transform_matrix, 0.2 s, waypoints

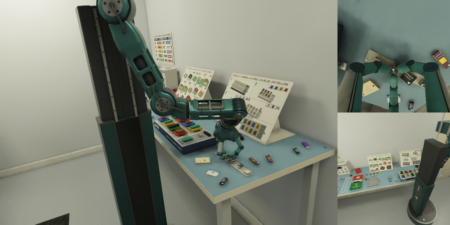R 190 329 9, 0 0 -100, 100 -8 0, 17, tips 0 -16 136, 16 9 136, -14 8 136. Base. Camera 840 -207 509, -86 39 -32, 44 89 -11
matrix: 0.082 0.997 -0.003 0.190 0.997 -0.082 -0.003 0.329 -0.004 -0.002 -1.000 0.009; gripper: 0.017; thumb: 0.000 -0.016 0.136; index: 0.016 0.009 0.136; middle: -0.014 0.008 0.136
base: 0.000 0.000 0.000

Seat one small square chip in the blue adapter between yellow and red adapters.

matrix: 0.078 0.997 -0.002 0.190 0.997 -0.078 -0.003 0.328 -0.003 -0.001 -1.000 0.009; gripper: 0.013; thumb: 0.000 -0.015 0.136; index: 0.013 0.007 0.135; middle: -0.012 0.006 0.135
base: 0.000 0.000 -0.001
